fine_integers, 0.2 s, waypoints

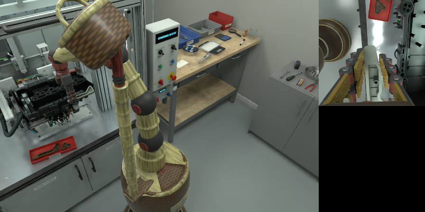R 587 88 1102, -2 -2 -100, 99 -16 -2, 27. Base. Camera -471 531 1973, 48 -56 -67, -75 -66 2
58656,8835,110155,23966,20299,-381,2668,0,0,0

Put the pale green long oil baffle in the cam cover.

68108,16557,109379,24056,20261,-13,1896,-10,28,0
